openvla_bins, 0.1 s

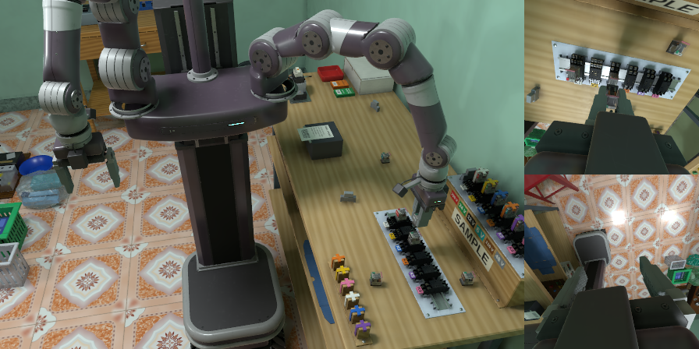R -386 19 1016, 3 76 65, -99 13 -10, 94. L 414 116 1168, 3 76 65, 16 64 -75, 20. Base. Camera 985, -3 -76 -65

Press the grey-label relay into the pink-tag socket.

128 128 128 128 128 128 255 128 128 128 128 128 128 0 146 128 128
